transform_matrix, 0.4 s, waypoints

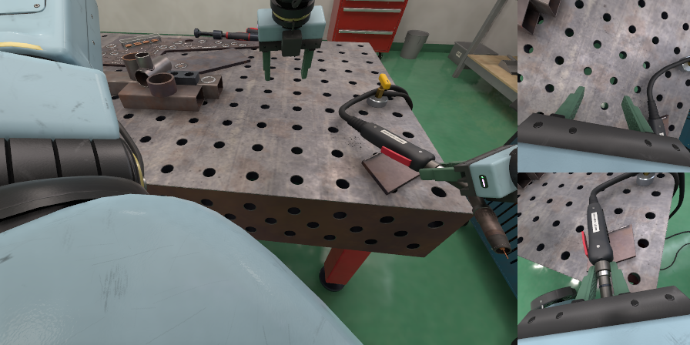R 510 96 78, 19 67 -71, 97 -26 2, 24. L 428 420 173, 25 25 -94, 79 -61 4, 68. Camera 71 63 386, 43 54 -72, 78 -62 0
right matrix: 0.172 0.966 0.190 0.510 0.692 -0.256 0.675 0.096 0.701 0.015 -0.713 0.078; gripper: 0.024
left matrix: 0.557 0.793 0.246 0.428 0.753 -0.607 0.254 0.420 0.350 0.044 -0.936 0.173; gripper: 0.068

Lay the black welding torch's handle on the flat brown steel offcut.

right matrix: 0.116 0.981 0.158 0.534 0.646 -0.195 0.738 0.073 0.754 0.016 -0.656 0.057; gripper: 0.000
left matrix: 0.557 0.793 0.246 0.428 0.753 -0.607 0.254 0.420 0.351 0.044 -0.935 0.173
